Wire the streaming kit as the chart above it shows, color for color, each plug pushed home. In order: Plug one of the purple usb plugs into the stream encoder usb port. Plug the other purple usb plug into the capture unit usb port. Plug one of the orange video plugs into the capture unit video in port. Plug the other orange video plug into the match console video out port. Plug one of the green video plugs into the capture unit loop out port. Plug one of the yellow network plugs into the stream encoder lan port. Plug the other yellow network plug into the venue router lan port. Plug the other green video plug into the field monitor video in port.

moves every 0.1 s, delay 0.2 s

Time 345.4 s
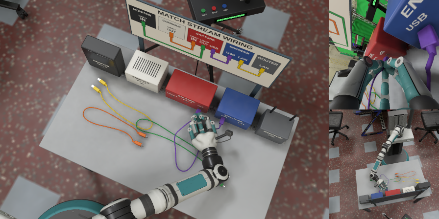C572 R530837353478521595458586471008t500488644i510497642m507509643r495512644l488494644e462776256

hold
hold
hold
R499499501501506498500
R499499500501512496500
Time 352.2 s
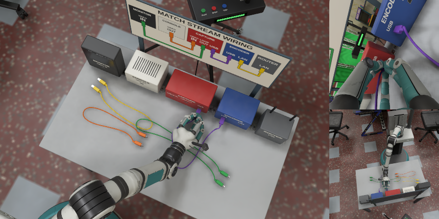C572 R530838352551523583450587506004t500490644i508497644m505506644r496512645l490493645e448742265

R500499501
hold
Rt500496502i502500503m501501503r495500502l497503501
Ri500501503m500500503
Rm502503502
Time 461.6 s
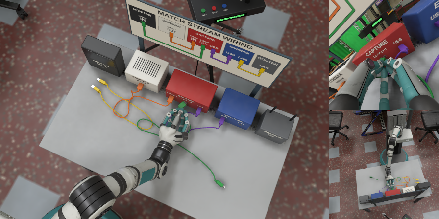C572 R514838358540514591494599487009t500488647i512496647m507510648r493510648l489497647e448742268

R506499498498496502500l502500499
R507498498498495502500
R508498497498495502500
R507498498498496502500l501500500
R507498499498497501500
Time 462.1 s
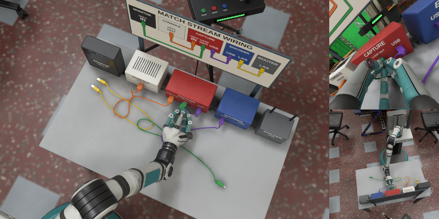C572 R516838357533518593492598483009t500488647i512496647m507510648r492510648l489496647e450742265

R506499500498497501500r501498498
R505498500r501497498
R502498500500499500500
hold
R500499501r502496499
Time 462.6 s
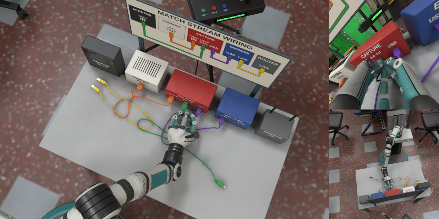C572 R519838356528522594491598480009t500488647i512496647m507510648r493511647l489496647e452742263

Ri498501500
hold
Rm499499499
R500498501500500500500i498501499r501496498
R500499502
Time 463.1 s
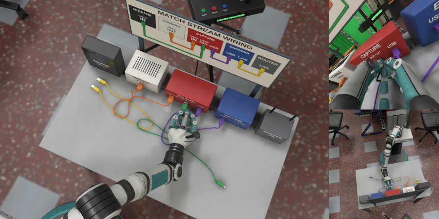C572 R519838356527522594491598480008t500488647i511496647m507510648r494510647l489496647e452743263

R500499503499500500500i499500499
Rr501496498l501501499
hold
hold
R499498503500500500500r500495498l501502499
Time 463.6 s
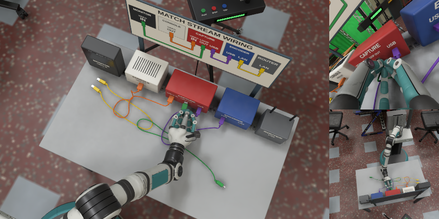C572 R519839357527523593491597478008t500488647i512496647m508510647r494510647l489496647e452743263

R498498503i498501499
R497498504l502502499
R496498504500500500500
hold
hold
Ri499500499
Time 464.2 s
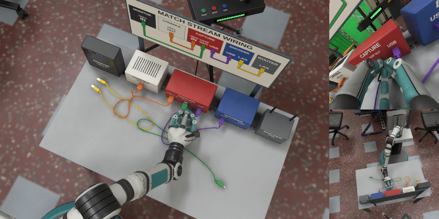C572 R519839357527524593491597478008t500488647i512496647m508510647r495510646l489496647e451742264

Rr499494498l501502498
Rr498494498
R499497503501500500500l502503498
R499495503502500500500r498494499l502503499
R499494503502500499500
R499494504502500499500r497494499
R499494505503500499500r497494499l503503499
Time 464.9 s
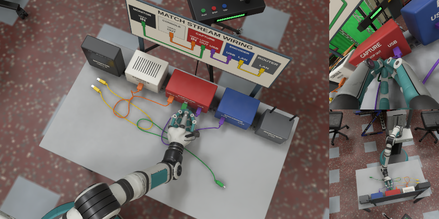C572 R518838357527523593490597479007t500488647i512496647m508510647r495509646l489496647e451742263

R499494505
R499496505502500499500
Rr496496500l502502499
Rl501502499
Rr496497501
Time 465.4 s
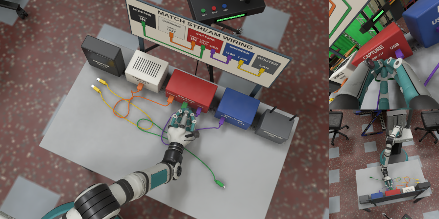C572 R518837357527520594492598481006t500488647i512496647m508510647r495507645l489495647e451742264

Rr496498501l501502499
Rr496499501l501503499
R499499505r495500502
R499499506l501503499
R498499508r495501502
R498499509r495502502l501504499
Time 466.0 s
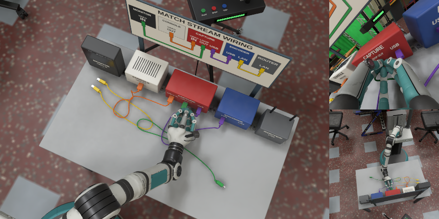C572 R518837357527520594492598481006t500488648i512496647m508510647r495506645l489494647e451742264

R499499509r494503503
R499500508l502505499
R499499507r494503504
Rr493504504
Rr493504505l502505498
